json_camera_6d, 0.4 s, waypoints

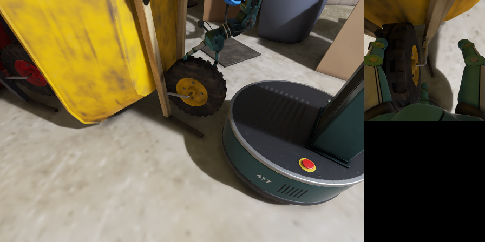R 86 -303 846, -48 38 79, 79 -20 58, 148, tips 0 -89 151, 73 42 153, -73 42 153. Camera 758, -1 -67 -74
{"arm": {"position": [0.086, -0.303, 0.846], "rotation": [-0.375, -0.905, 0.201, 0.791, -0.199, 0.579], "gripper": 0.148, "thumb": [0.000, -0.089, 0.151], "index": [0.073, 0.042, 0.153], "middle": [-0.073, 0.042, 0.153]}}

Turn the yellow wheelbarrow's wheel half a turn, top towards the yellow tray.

{"arm": {"position": [0.086, -0.307, 0.841], "rotation": [-0.393, -0.899, 0.195, 0.796, -0.227, 0.561], "gripper": 0.145, "thumb": [0.000, -0.073, 0.156], "index": [0.073, 0.042, 0.153], "middle": [-0.073, 0.042, 0.153]}}
